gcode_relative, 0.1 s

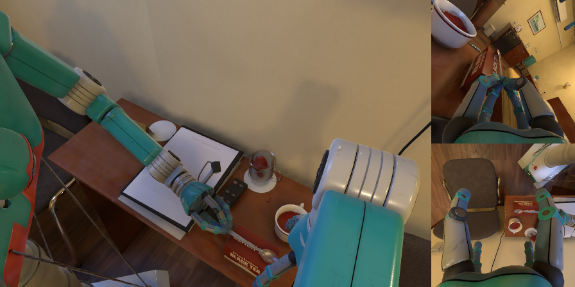R 518 -197 1066, 0 0 -100, 0 100 0, 126, tips 0 -73 123, 72 0 123, 0 72 123, -72 0 123. L 449 3 841, 53 -84 -12, 17 -3 99, 0, tips 0 2 121, 5 0 122, 0 -7 122, -7 0 122. Camera 368 -325 1517, 12 64 -76, 98 -21 -2

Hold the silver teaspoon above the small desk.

T2 G91 G1 X0.6 Y0.0 Z-0.9
